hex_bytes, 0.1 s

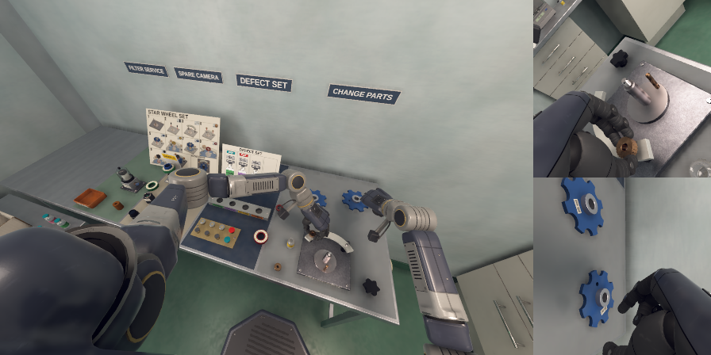R 409 583 384, 49 82 28, -50 0 87, 24, tips 15 20 124, 16 73 126, 6 44 74, -10 40 66, -21 39 59. L 169 622 300, 1 100 0, -82 1 57, 16, tips 16 -31 124, 24 -63 125, 5 -62 125, -10 -41 58, -21 -40 52. Base. Camera 1576, 0 73 68, 100 0 0

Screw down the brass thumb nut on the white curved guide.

800800800800800800C088008008008008008008008008008008008008008008008008008007F47F5ABFFB7800800800800800800800800800800800800800800800800800800
